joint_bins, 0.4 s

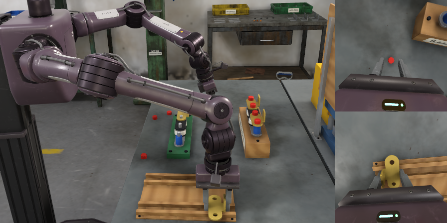R joints 98 50 -126 62 -66 18 24, 553 -456 25, 0 0 -100, -99 16 0, 45. L joints 96 25 -118 68 -53 1 -46, 674 180 50, 34 -2 -94, -5 -100 0, 41. Torso joints 714. Base. Camera 387 -1262 684, 5 91 -41, 100 -7 -4

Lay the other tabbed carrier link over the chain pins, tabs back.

150 135 136 153 104 120 137 83 128 128 128 128 128 128 128 94 128 128 128 128
